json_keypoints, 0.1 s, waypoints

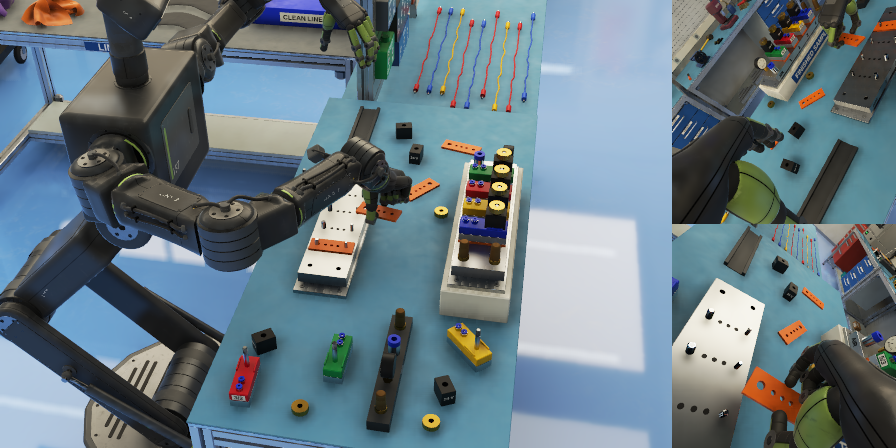R 491 -11 62, 1 0 -100, 27 96 1, 16, tips 17 25 107, 17 67 108, 6 45 64, -10 42 57, -22 41 52. L 347 355 202, 0 0 -100, -86 51 0, 96, tips 15 12 123, 21 -106 124, 4 -106 125, -13 -107 122, -28 -104 102. Base. Camera 722 -1368 1122, -18 77 -62, 98 21 -3
{"right": {"points": [489.7, -11.7, 182.1, 485.7, -28.5, 62.0, 495.4, 6.3, 62.2], "thumb": [17.2, 24.8, 106.9], "index": [17.2, 67.3, 107.8], "middle": [6.3, 44.5, 64.3], "ring": [-9.9, 41.6, 57.5], "little": [-21.7, 41.5, 51.8]}, "left": {"points": [347.5, 355.8, 322.2, 297.3, 384.7, 202.2, 397.3, 325.9, 202.3], "thumb": [15.0, 12.0, 123.1], "index": [21.1, -105.6, 124.2], "middle": [4.0, -106.2, 125.3], "ring": [-12.6, -106.9, 121.5], "little": [-28.2, -104.4, 102.2]}, "base": [0.0, 0.0, 0.000]}

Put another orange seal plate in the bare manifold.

{"right": {"points": [444.6, -23.4, 185.2, 443.9, -32.9, 65.2, 446.4, -12.3, 65.3], "thumb": [17.3, 27.1, 105.3], "index": [17.9, 63.7, 106.5], "middle": [6.3, 44.0, 65.0], "ring": [-9.6, 40.2, 59.0], "little": [-21.1, 41.1, 52.1]}, "left": {"points": [347.1, 355.4, 322.4, 296.3, 384.0, 202.6, 397.2, 326.6, 202.3]}, "base": [-0.6, -0.3, 0.000]}
